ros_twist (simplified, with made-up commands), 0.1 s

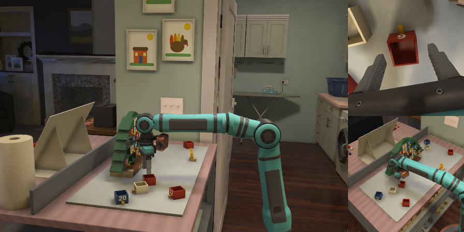R 677 176 85, -2 -2 -100, 63 -78 1, 66. Base. Camera 71 1576 638, 31 -93 -19, -95 -32 2

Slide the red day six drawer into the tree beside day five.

twist: {linear: {x: 0.001, y: -0.001, z: -0.016}, angular: {x: -0.06, y: -0.01, z: -0.11}}
gripper: {position: 0.066}
cmd_vel: {linear: {x: 0.000, y: 0.000}, angular: {z: 0.00}}
